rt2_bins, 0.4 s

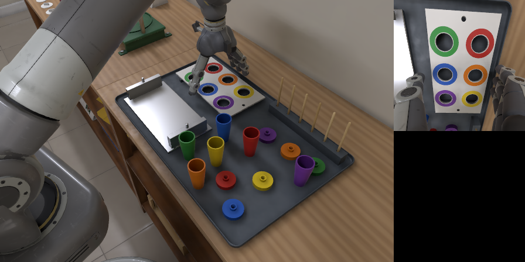R 708 97 52, 2 -1 -100, 96 -28 2, 152, tips 0 -92 176, 30 90 178, 0 90 178, -30 90 178. Camera 50 -412 690, 50 47 -73, 63 -77 -6

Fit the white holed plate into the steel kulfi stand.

0 128 128 111 128 128 128 0 128 128 128 128 128 128 128 128 128 128 128 128
